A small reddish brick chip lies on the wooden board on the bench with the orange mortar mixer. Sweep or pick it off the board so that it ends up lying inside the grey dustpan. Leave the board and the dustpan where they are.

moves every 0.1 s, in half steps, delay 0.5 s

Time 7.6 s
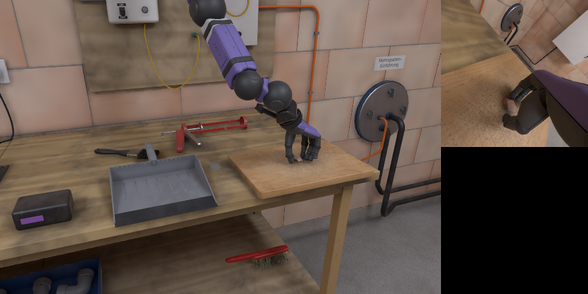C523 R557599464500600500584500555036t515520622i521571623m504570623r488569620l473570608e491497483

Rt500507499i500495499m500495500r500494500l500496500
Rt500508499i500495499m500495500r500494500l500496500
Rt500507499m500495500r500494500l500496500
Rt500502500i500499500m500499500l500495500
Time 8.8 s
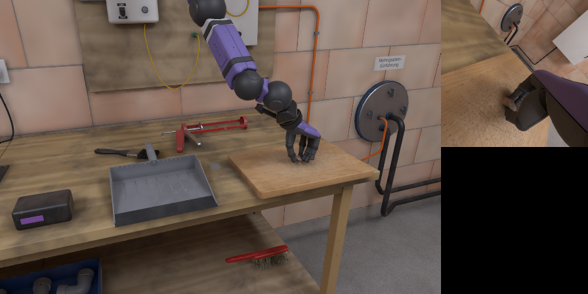C523 R557599464500600500584500555014t515531621i521562622m504558622r488555619l472558608e491497483

R498492499
R496474499
R487454495500504500500t501514495i500493498
R470434490500512500500
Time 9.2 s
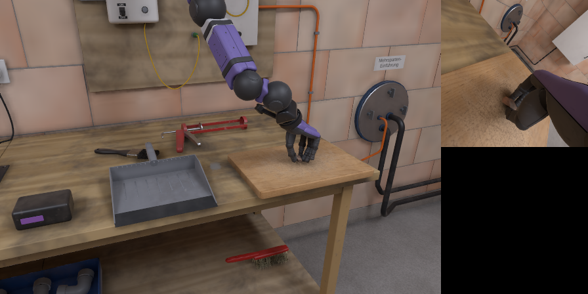C523 R557599464500600500584500555012t515532621i521561622m504557622r488555619l472557608e491497482

R450430485500520500500
R435436480500528500500
R427448477500534500500
R425460479502536501500
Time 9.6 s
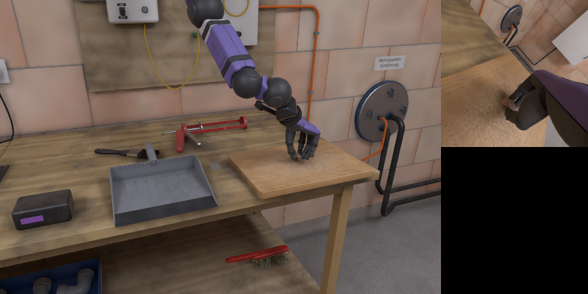C523 R556595464500600500584500554012t515530622i521559622m504556622r488554620l472556607e490498484

R429470478502538501500
R432476477500538500500
R433484479500536500500
R435488480500536500500
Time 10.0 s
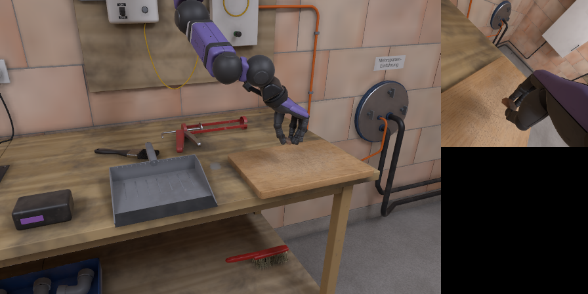C523 R546582461500600499592500540012t515531622i521560622m504556622r488554620l472556607e479503495

R438490479500536500500
R438492483499536502500
R439494481499536502500
R439496481499536502500
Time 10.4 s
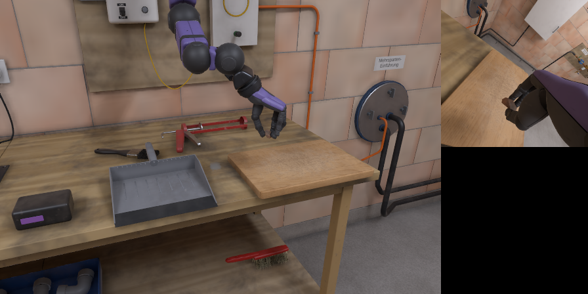C523 R531575456500600500599500514012t515531622i521560622m504556622r488554620l472556607e472505507

R439498479500536500500
R439500481500536500500
R439502481499536502500
R437506481499536502500
